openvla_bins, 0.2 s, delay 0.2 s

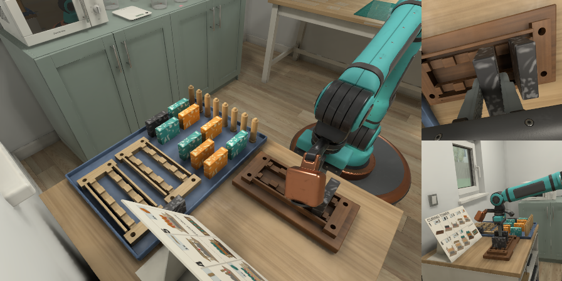R 256 95 644, 1 71 70, 75 46 -47, 25. Camera 1436, -1 -71 -70

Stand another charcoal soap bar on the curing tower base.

128 133 134 128 128 128 0
